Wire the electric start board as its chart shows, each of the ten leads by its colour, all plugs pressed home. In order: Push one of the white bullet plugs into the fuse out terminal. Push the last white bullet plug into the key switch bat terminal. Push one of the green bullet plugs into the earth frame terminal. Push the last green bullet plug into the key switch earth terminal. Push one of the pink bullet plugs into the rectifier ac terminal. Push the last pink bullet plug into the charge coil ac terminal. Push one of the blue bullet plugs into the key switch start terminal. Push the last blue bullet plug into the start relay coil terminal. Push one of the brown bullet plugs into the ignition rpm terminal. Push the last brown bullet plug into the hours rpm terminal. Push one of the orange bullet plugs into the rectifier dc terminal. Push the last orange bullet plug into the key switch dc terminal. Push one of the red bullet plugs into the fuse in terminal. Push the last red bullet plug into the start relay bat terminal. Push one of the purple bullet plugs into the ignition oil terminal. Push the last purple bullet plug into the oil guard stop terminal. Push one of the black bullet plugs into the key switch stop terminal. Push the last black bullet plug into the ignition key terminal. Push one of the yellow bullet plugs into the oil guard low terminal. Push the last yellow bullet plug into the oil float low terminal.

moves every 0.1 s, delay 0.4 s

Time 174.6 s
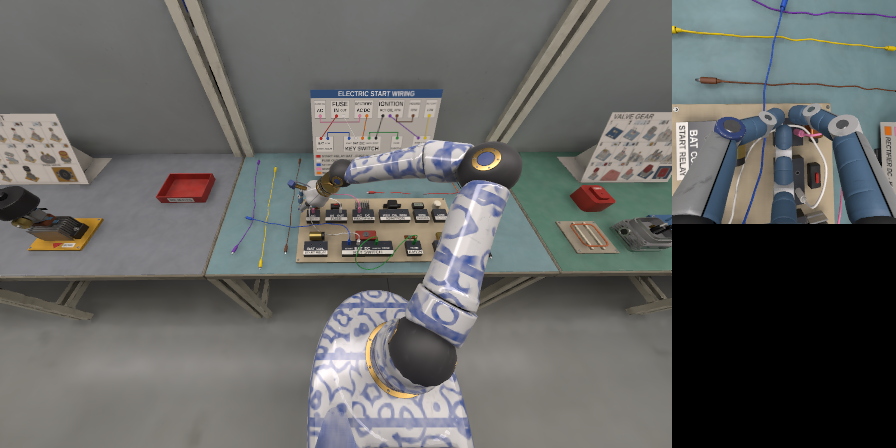C555 R468650379446581523543503590007t500492647i512507647m488506646e566564327 E500555

hold
hold
R493502501499501500500
R484506502498503501500
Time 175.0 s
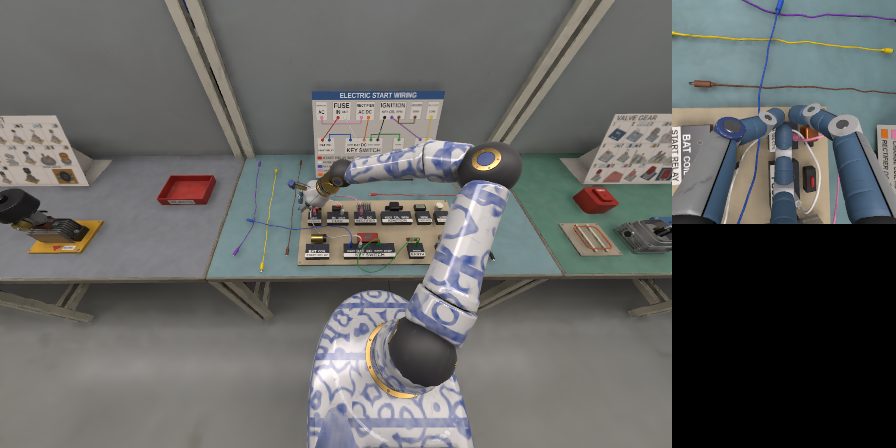C555 R468650379446581523543503590007t500492647i512507647m488506646e565564328 E500555

R472510504493510504500
R464512505487517508500
R460514506482523511500
R460514507479526512500e466513515
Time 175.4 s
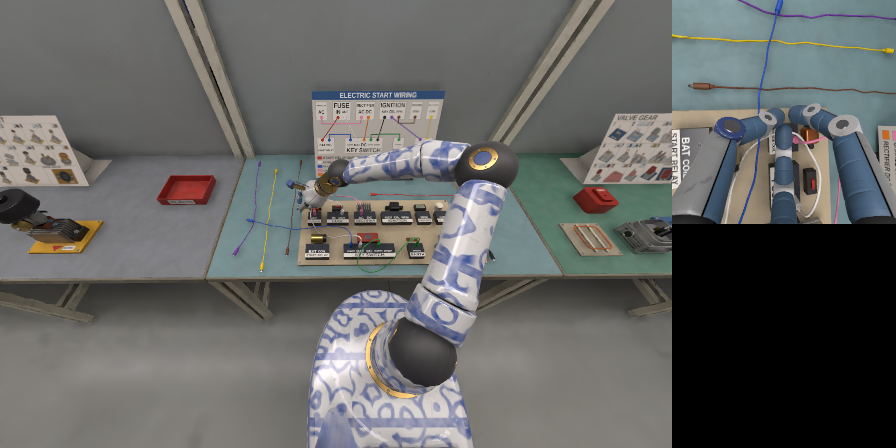C555 R464651380446581523545505589007t500492647i512507647m488506646e562564329 E500555

R461513506477528512500e468515514
R463513506476528511500
R463514506476528511500
R461514506476527511500
